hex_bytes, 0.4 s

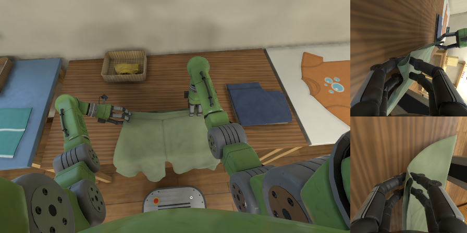R 94 735 411, 2 97 -26, 8 -26 -96, 0, tips 19 -8 148, 18 7 148, -18 6 148, -18 -8 147. L -227 736 382, 82 57 6, 57 -82 -4, 0, tips 18 5 144, 18 -11 144, -18 -8 141, -18 7 140. Base. Head -5 62. Camera 814, 0 88 47, 100 0 0

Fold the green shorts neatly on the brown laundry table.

800800800800800800FFF800800800800800800800800800800800800800800800800800800FFF800800800800800800800800800800800800800800800800800
